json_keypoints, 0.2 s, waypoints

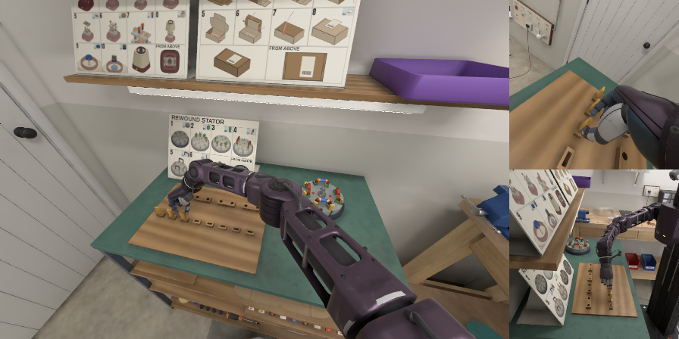R 537 199 924, -17 6 -98, 34 94 0, 13, tips 13 21 104, 13 58 105, 5 36 62, -8 34 55, -18 33 50. Base. Head -7 39. Camera 137 -11 1420, 77 -10 -64, -13 -99 0
{"arm": {"points": [557.0, 192.7, 1042.3, 531.4, 183.9, 924.3, 542.4, 214.9, 924.1], "thumb": [12.8, 21.5, 104.5], "index": [12.7, 57.7, 105.2], "middle": [5.4, 36.4, 61.8], "ring": [-8.0, 34.2, 55.2], "little": [-18.3, 32.9, 49.9]}, "base": [0.0, 0.0, 0.000], "head": [-0.127, 0.687]}

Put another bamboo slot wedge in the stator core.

{"arm": {"points": [556.9, 192.6, 1035.9, 531.5, 183.9, 917.8, 542.3, 214.5, 917.7], "thumb": [12.9, 21.3, 104.5], "index": [12.3, 56.7, 105.0], "middle": [5.3, 36.3, 61.2], "ring": [-8.0, 34.2, 55.3], "little": [-18.2, 32.9, 50.0]}, "base": [0.1, -0.1, 0.000], "head": [-0.125, 0.689]}
